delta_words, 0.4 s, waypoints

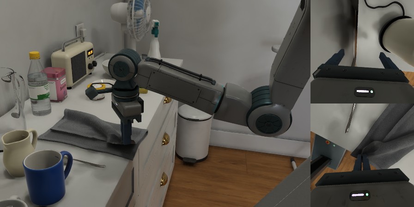R -68 421 724, 0 100 0, -40 0 92, 4. L -422 309 -5, 0 100 0, 22 0 98, 110. Camera 1266, 1 40 92, 100 -3 0

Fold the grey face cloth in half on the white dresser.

R right 1 down 8 near 2 cw 1 close 4 L right 0 tipaway 0
